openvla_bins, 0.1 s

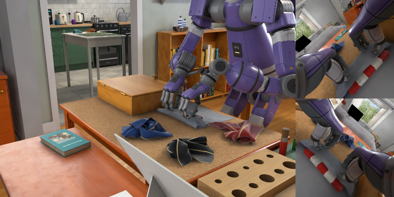R 113 37 1295, -3 96 27, -65 18 -74, 19, tips 16 30 123, 21 64 125, 4 65 125, -13 64 122. L 170 64 1203, -4 96 27, 94 -6 33, 21, tips 16 -29 124, 21 -65 125, 4 -65 125, -13 -65 122. Base. Camera 1239, -1 -95 -30

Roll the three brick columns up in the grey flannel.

129 128 129 128 128 128 135 128 126 128 128 128 128 128 128 128 127 130 128 129 128 129 128 128 128 137 128 130 128 128 128 128 128 128 128 128 128 128 128 128 128
